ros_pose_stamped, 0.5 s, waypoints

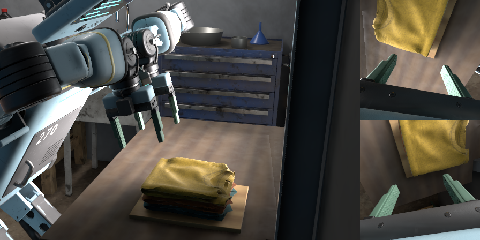R 404 -116 192, 25 4 -97, 97 5 25, 87. L 404 21 192, 25 -1 -97, -96 -8 -25, 87. Base. Camera 738 -1032 575, -24 92 -32, 97 26 1
right_pose: {position: {x: 0.4037, y: -0.1157, z: 0.1922}, orientation: {x: 0.681, y: 0.721, z: 0.102, w: 0.077}}
right_gripper: {position: 0.0872}
left_pose: {position: {x: 0.4043, y: 0.0206, z: 0.1916}, orientation: {x: -0.727, y: 0.675, z: -0.098, w: 0.083}}
left_gripper: {position: 0.0872}
base: {forward: 0.0000, left: 0.0000, turn_left: 0.000}

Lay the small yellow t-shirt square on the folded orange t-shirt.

right_pose: {position: {x: 0.3986, y: -0.1288, z: 0.2190}, orientation: {x: 0.684, y: 0.724, z: 0.073, w: 0.058}}
right_gripper: {position: 0.0953}
left_pose: {position: {x: 0.3974, y: 0.0370, z: 0.2195}, orientation: {x: -0.729, y: 0.679, z: -0.070, w: 0.059}}
left_gripper: {position: 0.0952}
base: {forward: 0.0000, left: 0.0001, turn_left: 0.000}
